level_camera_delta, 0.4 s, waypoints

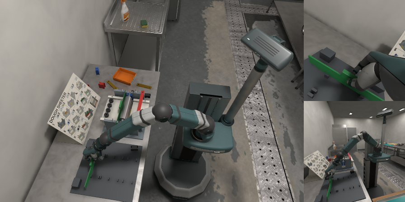R -346 1214 436, -1 97 -26, -99 4 16, 1, tips 15 34 124, 16 56 125, 6 44 63. Base. Camera 1305, 2 80 59, 100 -2 0

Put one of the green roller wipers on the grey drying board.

R499502500500500500499t501510497i501490497m500500500 B500500500
